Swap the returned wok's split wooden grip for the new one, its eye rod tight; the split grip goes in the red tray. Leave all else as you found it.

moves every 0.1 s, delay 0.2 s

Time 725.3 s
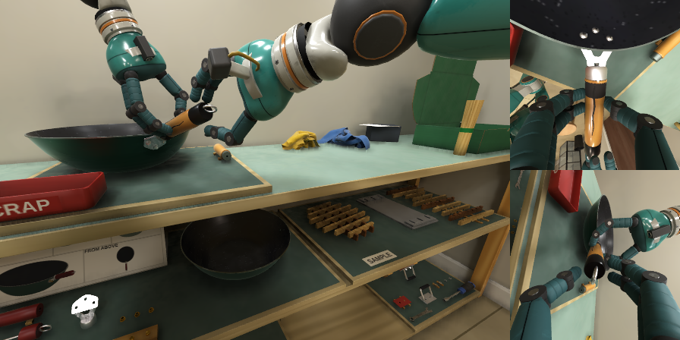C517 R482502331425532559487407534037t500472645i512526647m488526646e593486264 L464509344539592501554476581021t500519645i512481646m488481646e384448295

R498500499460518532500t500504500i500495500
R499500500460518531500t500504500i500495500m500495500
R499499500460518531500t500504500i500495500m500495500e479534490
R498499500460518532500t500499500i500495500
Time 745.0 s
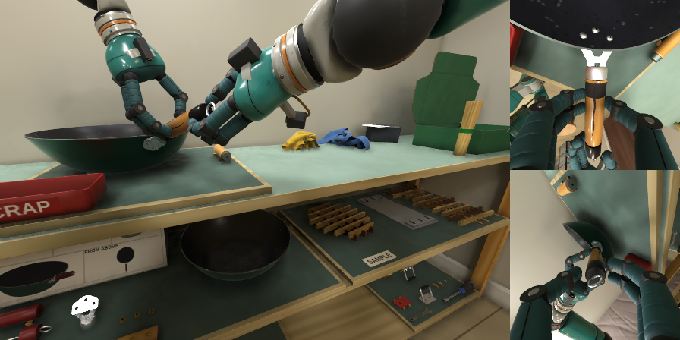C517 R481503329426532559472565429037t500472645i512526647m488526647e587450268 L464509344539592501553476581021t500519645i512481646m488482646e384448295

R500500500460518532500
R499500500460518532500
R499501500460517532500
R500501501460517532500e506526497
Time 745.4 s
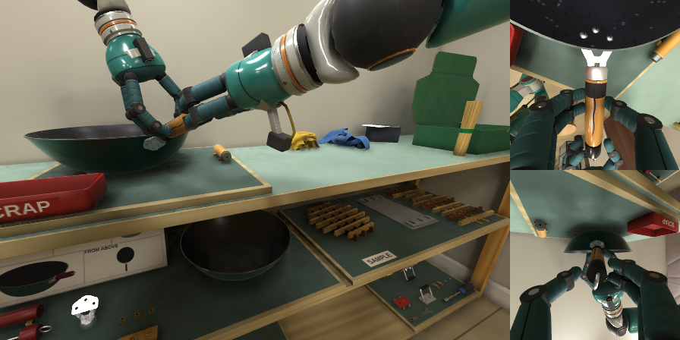C517 R482503329426532559436492424037t500472645i512526647m488526647e592462267 L464509344539592501553476581021t500519645i512481646m488482646e384448295

R500501501460518532500
R499500500460518532500
R499500500460518532500e501533495
R499501500460518532500
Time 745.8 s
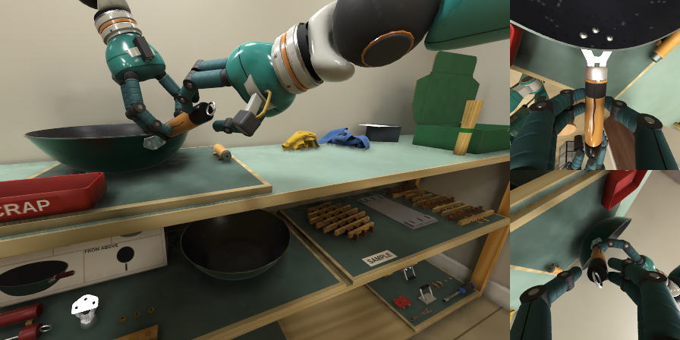C517 R482503330426532559446419476037t500472645i512526647m488526647e594477266 L464509344539592501553476581021t500519645i512481646m488482646e384448295

R499501500460518532500
R499500500460518532500e493539492
R499500500460518532500t500503500i500496500m500495500
R499500500460518532500t500504500i500495500
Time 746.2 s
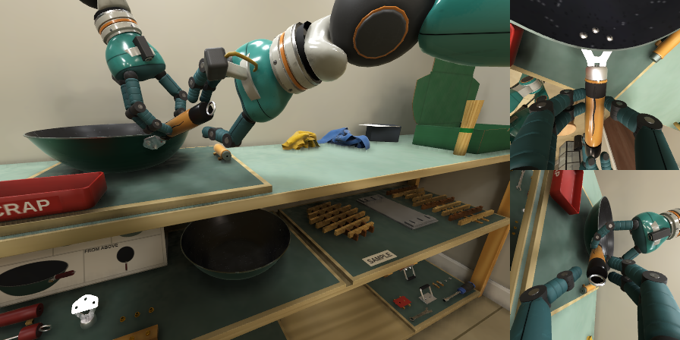C517 R482503330426532559487407534037t500472645i512526647m488526647e593490264 L464509344539592501553476581021t500519645i512481646m488482646e384448295

R499500500460518532500t500504500i500495500m500495500
R499499500460518532500t500504500i500495500m500495500e480535490
R499499500460518532500t500504500i500495500m500495500
R499499501460518531500t500504500i500495500m500495500
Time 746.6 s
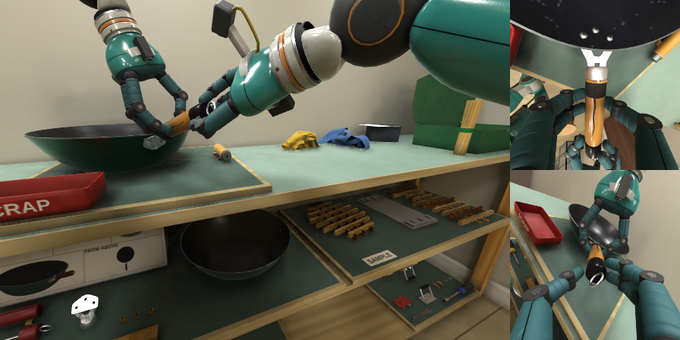C517 R482502330426532559540450577029t500476645i512522647m488522647e587507259 L464509344539592501553476581021t500519645i512481646m488482646e384448295

R499500501460517531500t500504501i500499500m500494500
R498499500465516528500t500506498i500495498m500494498
R499500500473512521500t500520491i500484494m500483493e479516492
R499500500495502504500t500532481i500474487m500473486
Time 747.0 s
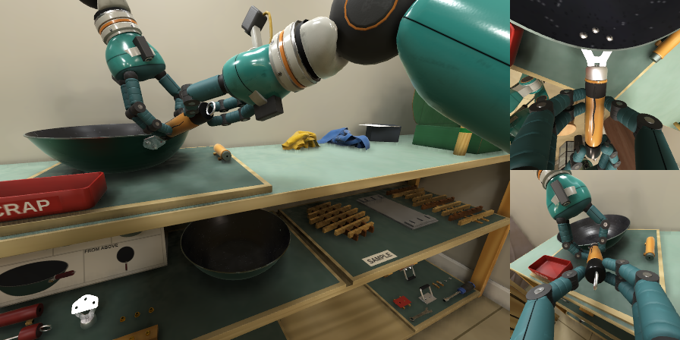C517 R482502331425532558566526571022t500479646i512518647m488518647e576521255 L464509344539592501553476581021t500519645i512481646m488482646e384448295

R500500500518492486500t500535478i500471485m500470484
R500501500533486474500t500535479i500470486m500470485e526478510
R501501499540483469500i500471486
R501501499541482468500
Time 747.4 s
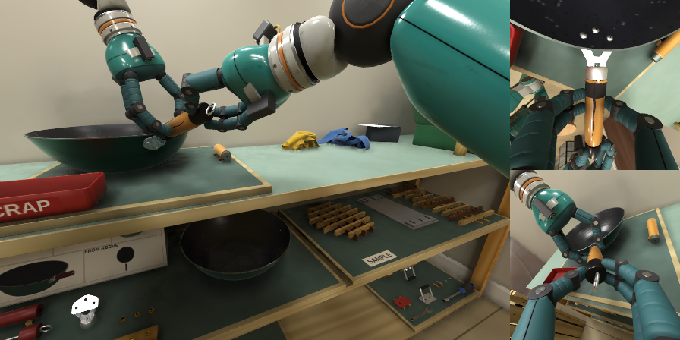C517 R482502331425532558567538564018t500482644i512517646m488517646e573523254 L464509344539592501553476581021t500519645i512481646m488482646e384448295

R501501499541482468500e527465511
R502501499541481468500
R502501500541481467500
R502501499540482467500
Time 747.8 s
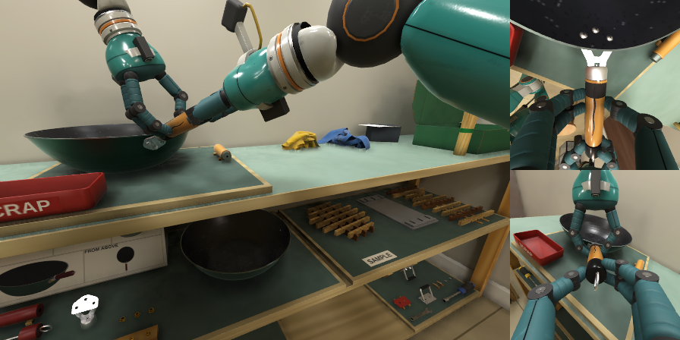C517 R482502330426531559548463579018t500482644i512517646m488517646e585510259 L464509344539592501553476581021t500519645i512481646m488482646e384448295

R502500499540482467500e515457510
R502500499541481467500
R502500499541481467500
R502500499540482467500
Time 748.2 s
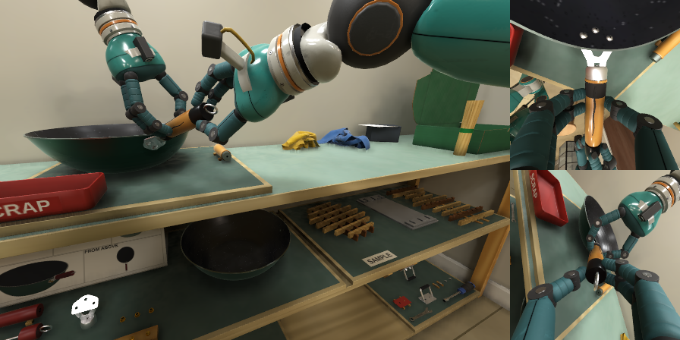C517 R481503330426531559490407537018t500482644i512517646m488517646e593490264 L464509344539592501553476581021t500519645i512481646m488482646e384449295

R503500499540482467500e502459506
R503500498541482467500
R502500498541482466500
R502500498540483466500
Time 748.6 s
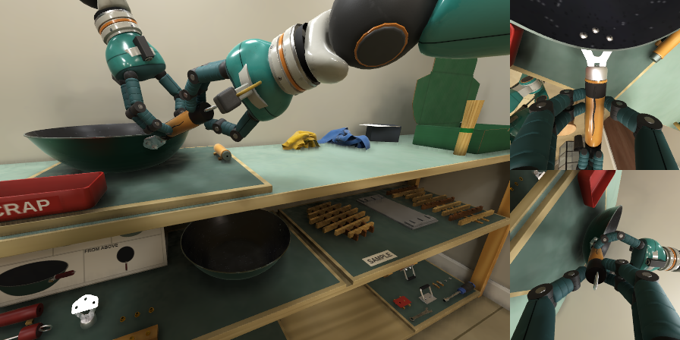C517 R481502330425531559445422471018t500482644i512517646m488517646e594474266 L464509344540592501553476581021t500519645i512481646m488482646e384448295

R503500499540483466500
R503500498541482466500
R503500498541482466500
R502500498541483467500e491470501
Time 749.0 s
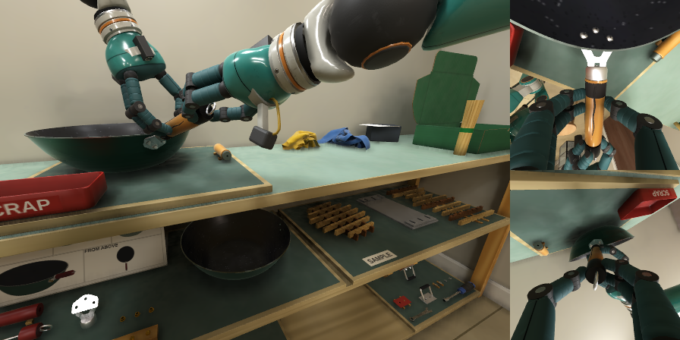C517 R481502329425531559436487424018t500482644i512517646m488517646e592462268 L464509344540592501554476581021t500519645i512481646m488481646e384448295

R502500498541483467500
R502500498541483466500
R503500498541483466500
R502500498541483467500
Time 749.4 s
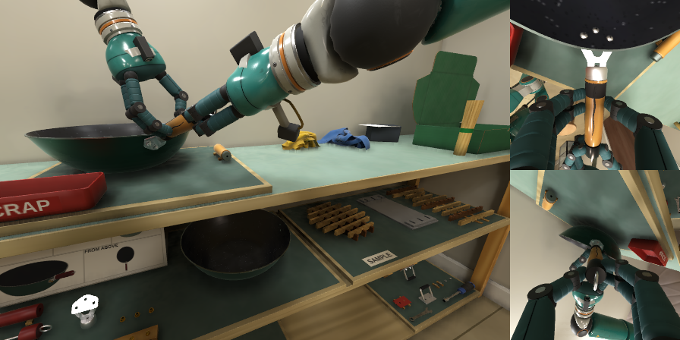C517 R481503329425531558469561427018t500482644i512517646m488517646e587450268 L464509344540592501554476581021t500519645i512481646m488481646e384448295

R502499498541483467500
R502499498541483467500e475467498
R502499498540483467500t500527486i500478491m500477490
R502499498536485470500t500510496i500492497m500492497
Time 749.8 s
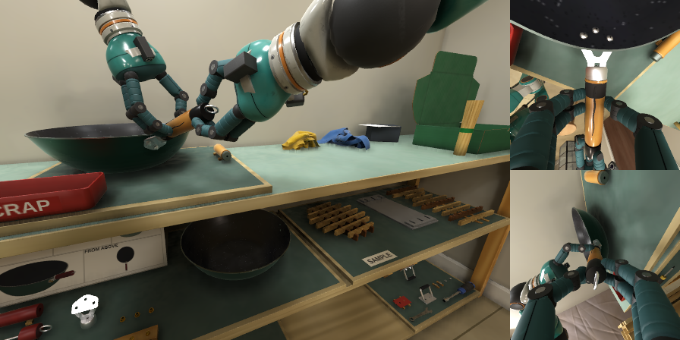C517 R480503329425531559522595478018t500482644i512517646m488517646e578438268 L464509344540592501554476581021t500519645i512481646m488481646e384448295

R503499498530488476500t500499500i500501500m500501500
R502499499518493486500t500498500i500502500m500502500
R502499499t500497500i500503500m500503500
R501499499501499499500t500497500i500503500m500503500
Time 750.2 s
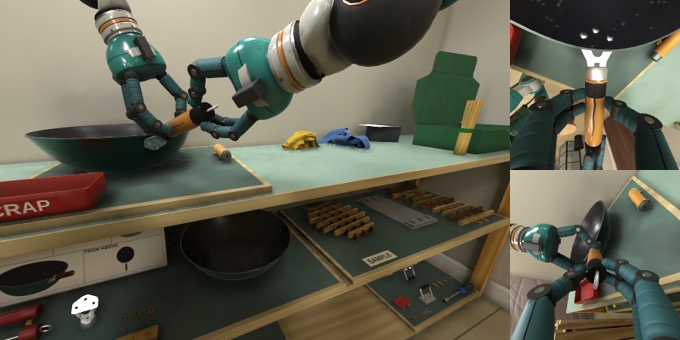C517 R480503328425531559555579527020t500480645i512518647m488518647e570431267 L464509344540592501553476581021t500519645i512481646m488482646e384448295

Rt500493500i500506500m500507500
Rt500495501i500506500
hold
R499501500498501501500
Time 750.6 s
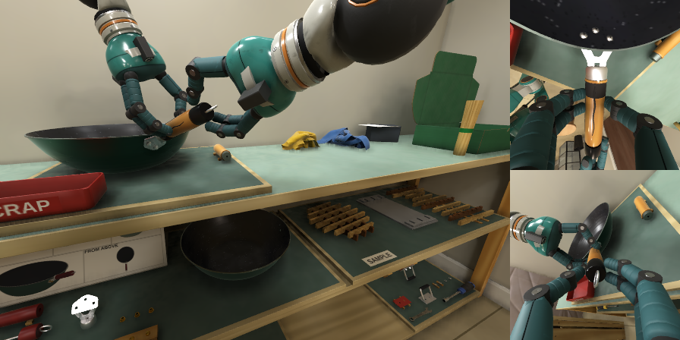C517 R481503328425531559557575533029t500476645i512522647m488522647e569429267 L464509344539592501553476581021t500519645i512481646m488481646e384448295

R500501500488505509500
R500501500477510519500
R501501501468514526500e523522503
R500501501463516530500
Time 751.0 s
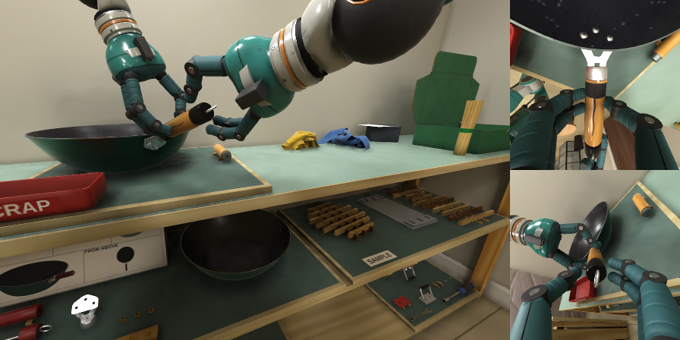C517 R481503328425532559551584520037t500472646i512526647m488526647e573433268 L464509344539592501553476581021t500519645i512481646m488481646e384448295

R500501500462517531500
R500501500461517531500
R500500500461517532500
R500500501462517532500
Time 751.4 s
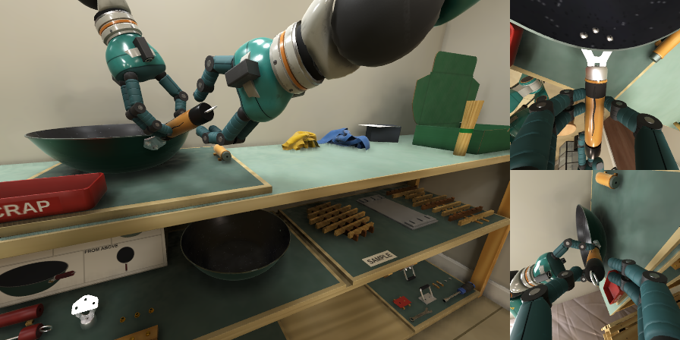C517 R481503328426532559515594468037t500472646i512526647m488526647e581441268 L464509344539592501553476581021t500519645i512481646m488481646e384448295

R500501500462516531500e514524499
R500501501462517531500
R500501501461517531500
R500500500461517531500
